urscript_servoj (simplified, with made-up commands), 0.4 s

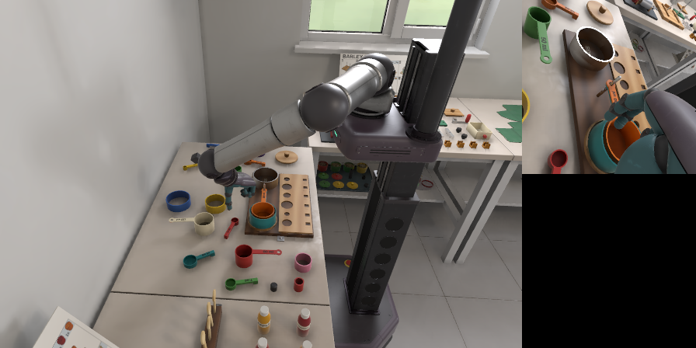R joints -60 85 -51 84 42 71 127, 444 118 118, 0 1 -100, -61 -79 0, 72, tips 15 5 125, 24 93 126, 6 92 125, -10 41 65, -21 39 59. Torso joints 890. Base. Camera 348 966 845, 2 -81 -59, -100 -4 2
servoj([-1.0429, 1.4759, -0.8979, 1.4625, 0.7294, 1.2382, 2.2202])
rq_move(63)
set_thumb([0.015, 0.005, 0.125])
set_index([0.024, 0.093, 0.126])
set_middle([0.006, 0.092, 0.125])
set_ring([-0.010, 0.041, 0.065])
set_little([-0.021, 0.039, 0.059])
set_torso([0.890])
set_base([0.000, 0.000, 0.0000])

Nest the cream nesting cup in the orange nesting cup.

servoj([-1.0697, 1.5330, -0.9146, 1.3678, 0.5697, 0.9512, 1.8297])
rq_move(53)
set_thumb([0.015, 0.001, 0.125])
set_index([0.024, 0.092, 0.126])
set_middle([0.006, 0.093, 0.125])
set_ring([-0.010, 0.041, 0.066])
set_little([-0.021, 0.039, 0.060])
set_torso([0.889])
set_base([0.000, 0.000, -0.0001])
